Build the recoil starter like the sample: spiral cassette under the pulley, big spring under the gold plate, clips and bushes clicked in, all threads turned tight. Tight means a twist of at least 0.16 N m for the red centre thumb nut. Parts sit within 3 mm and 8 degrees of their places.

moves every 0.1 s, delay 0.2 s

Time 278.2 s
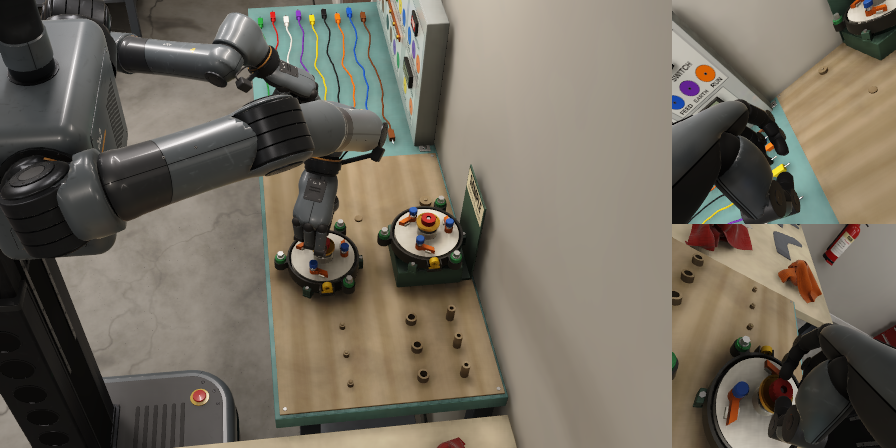C547 R499767483501600500467500406008t517528607i525563609m506544571r487540563e483668443 L486756555500600500401500490009t517472608i525436609m506456575r487460566e378729579

R500500502500550500500m500500497r500500497
R500500502500555500500
R500500502501555500500t502511496m500500497r500501498
R501500501501555500500
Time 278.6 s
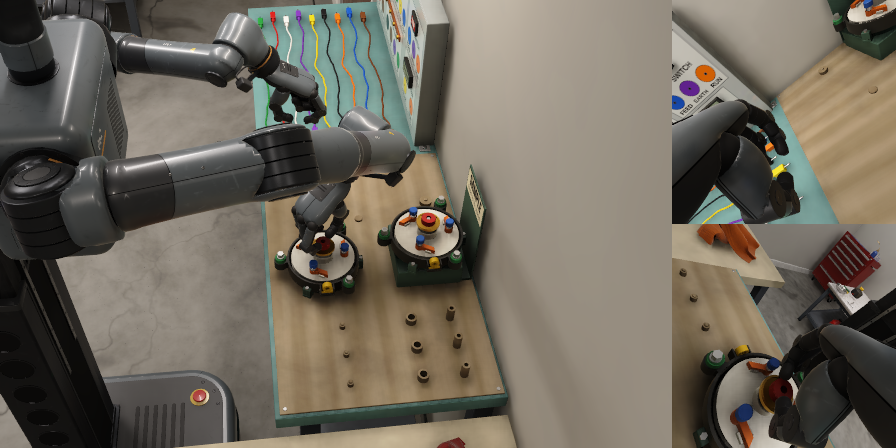C547 R499767483501600499423500436008t517528607i525563609m506544568r487540560e485674437 L486756555500600500401500490009t517472608i525436609m506456575r487460566e378729579

R501500501500555500500
R501501501500556500500m500501498r500501499
R501501500500555500500e497491454
R501501500500555500500 Le500501499
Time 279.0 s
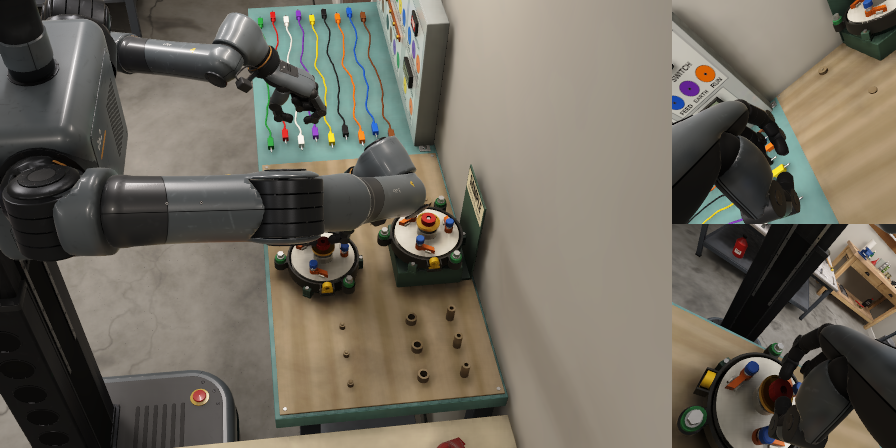C547 R499767483501600499403501523008t517528607i525563609m506544565r487541558e488677419 L486756555500600500401500490009t517472608i525436609m506456575r487460566e378729579

R501501500500555500500
R501501499500555500500
R501501499500555500500
R501501499500555500500
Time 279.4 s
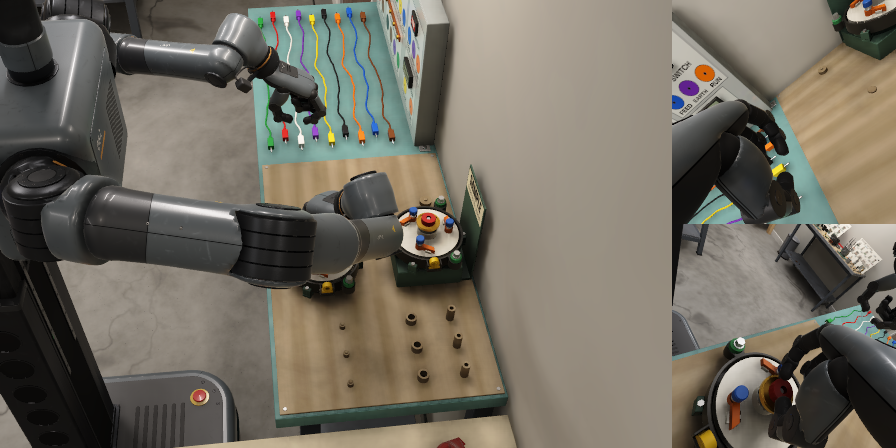C547 R500767483501600499451501587009t517528607i525563609m506545564r487542557e485673400 L486756555500600501401500490009t517472608i525436609m506456575r487460566e378730579

R500501500500554500500
R500500500500555500500e498459530
R500500500500555499500
R500500500500555499500e502485533
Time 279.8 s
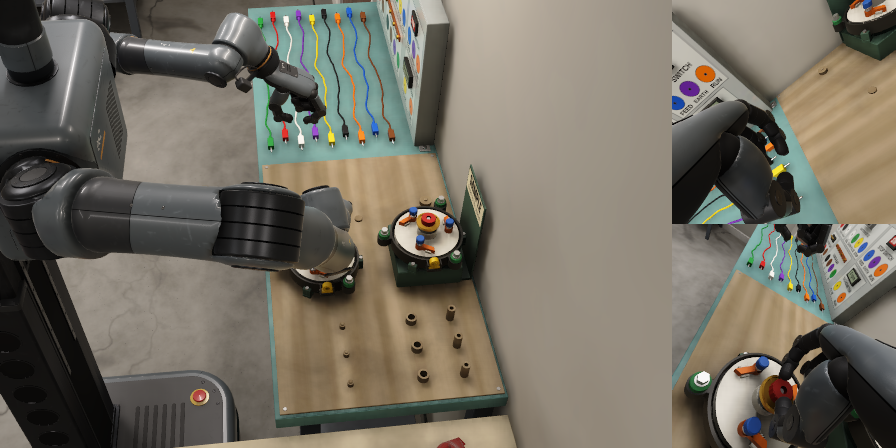C547 R500767483500600500521500598009t516528607i525562609m506545564r487542557e482660396 L486756555500600501401500490009t517472608i525436609m506456575r487460566e378729579

R500500500499555499500e507511516
R500501498498555499500e511528510
R499502498498554500500
R498502499499555500500e508521533
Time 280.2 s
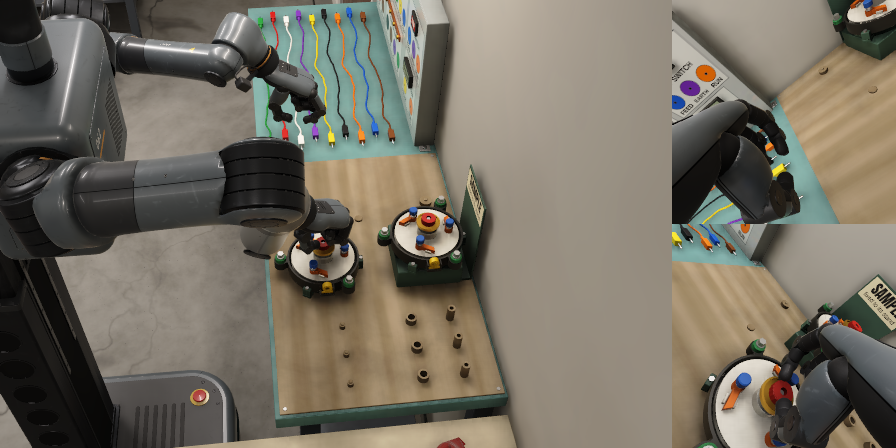C547 R500766483500600502591499541009t516528608i525562609m506545564r487542557e483655407 L486756555500600501401500490009t517472608i525436609m506456575r487460566e378729579

R498502499499555500500
R498502500499555500500e504522532
R498502500499553500500
R498502500499540500500
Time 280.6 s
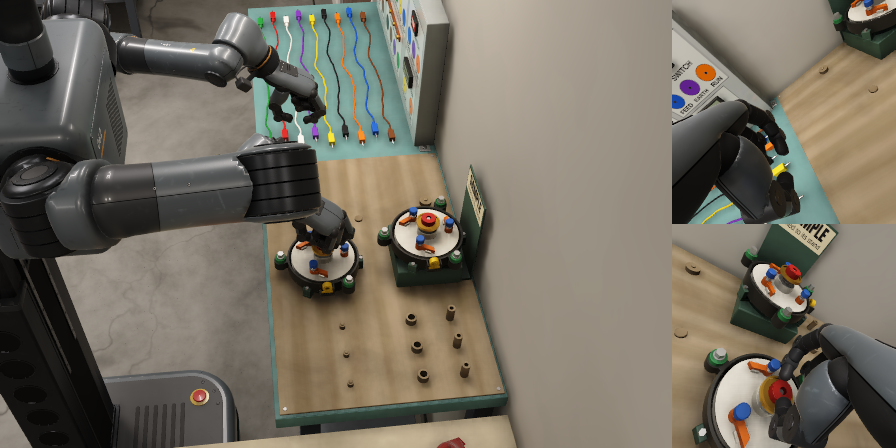C547 R500767482500600501592500462009t517528608i525562609m506545564r487542557e487665417 L486756555500600500401500490009t517472608i525436609m506456575r487460566e378729579

R498502500500525500500
R498502500500517500500
R498502502500516500500e501523500 Le500500500
R498501501500513500500t501506498i500494497e501537490
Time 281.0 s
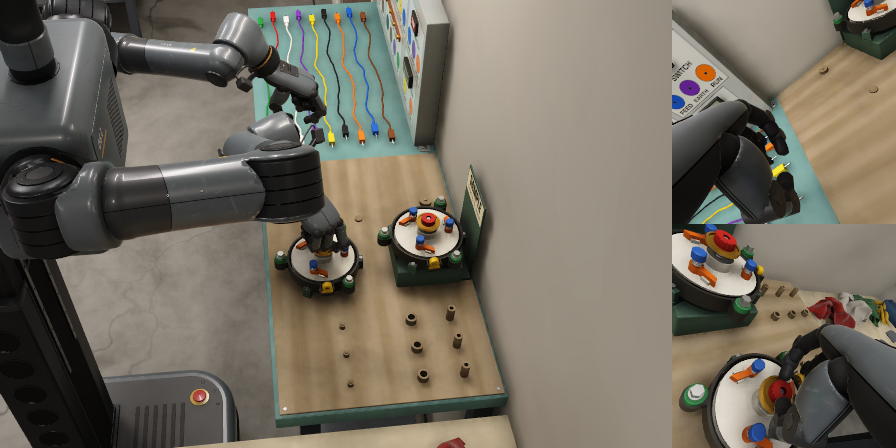C547 R499767482501600501560500420009t517528608i525562609m506545564r487542557e487673425 L486756555500600500401500490009t517472608i525436609m506456575r487460566e378729579

R499501500t500499500i500499500
Ri500501500
Rt499498500i500502500
Rt499497500i500503500
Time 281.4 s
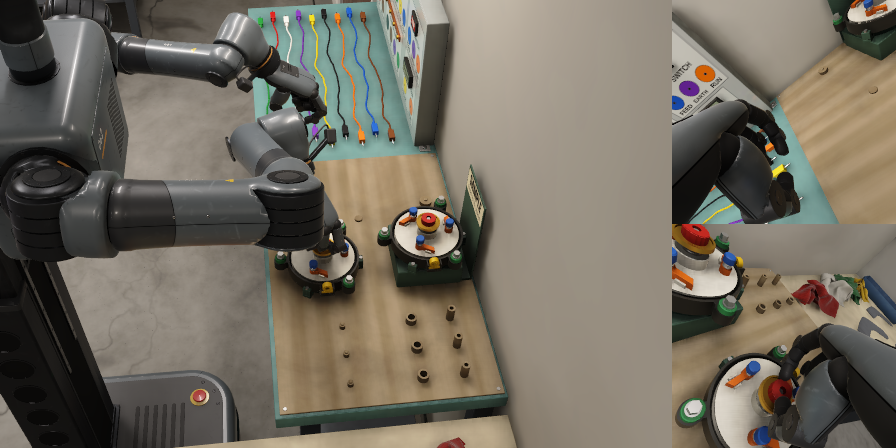C547 R499767482501600500547500412009t517528608i525562609m506545564r487542557e487683423 L486756555500600500401500490009t517472608i525436609m506456575r487460566e378729579

R501501501t500496500i501503500
Ri500504500
Rt500499500i500504500m500499504r500499503
Rm500499507r500499505
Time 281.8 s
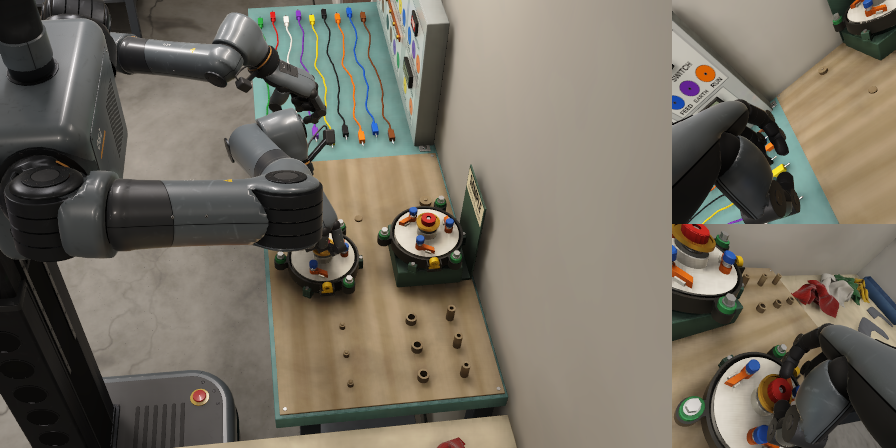C547 R499767482501600500548500412014t517524607i526566609m506545564r487542557e487683423 L486756555500600500401500490009t517472608i525436609m506456575r487460566e378729579

Rt500501500m500498507r500498506
R500500500500493500500m500500506r500499506
R501500500500480500500m500500504
R501500499500465500500m500501503r500500503
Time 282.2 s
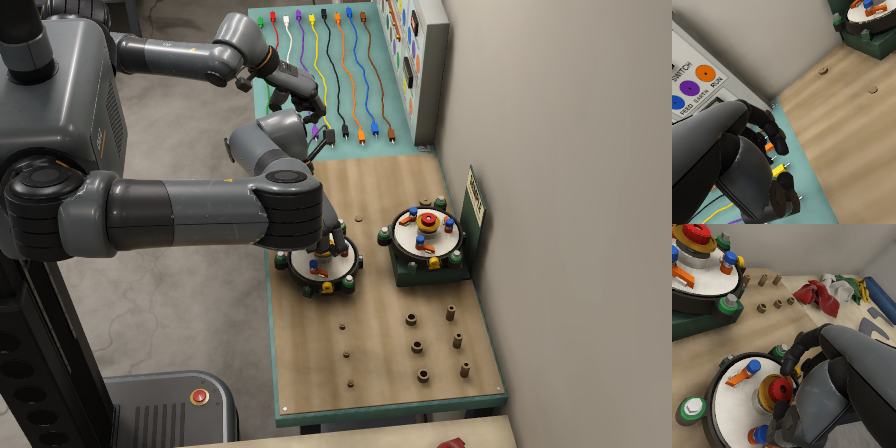C547 R499767482501600500549500413015t517524607i526569609m506543571r487540563e487683423 L486756555500600500401500490009t517472608i525436609m506456575r487460566e378729579

R501500499500453500500
R501500499500447500500m500500501e499476472
R502500499501445500500m500500501
R502500500501445500500e494475463
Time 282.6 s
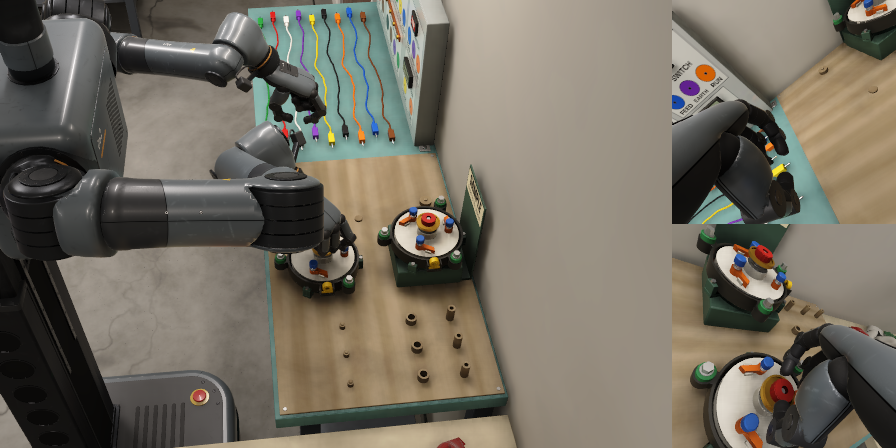C547 R499767483501600500588499452016t517524607i526569610m506544574r487540566e488678417 L486756555500600500401500490009t517472608i525436609m506456575r487460566e378729579

R501499501500445500500
R501499501500445500500e489483464
R501500501501445501500e489485468
R501500501501444501500
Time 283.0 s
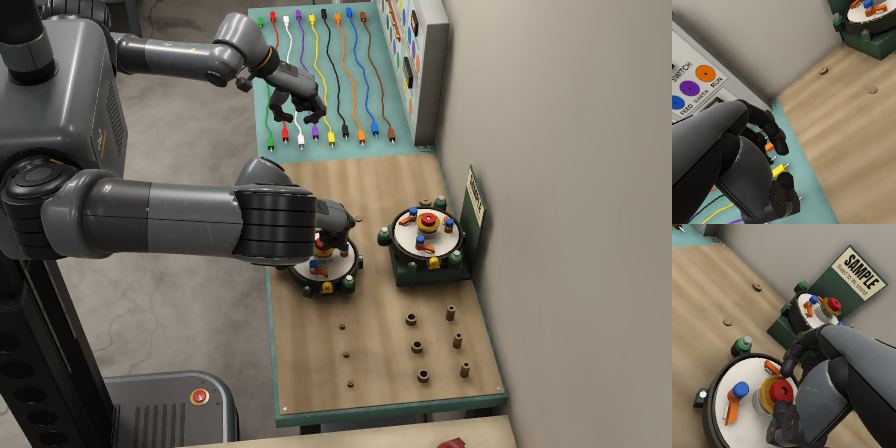C547 R500767483501600499595499532015t517524607i526569610m506544575r487540566e485668403 L486756555500600500401500490009t517472608i525436609m506456575r487460566e378729579

R501500501501444500500
R501500501501445500500
R502499502500445501500
R501499502500445501500
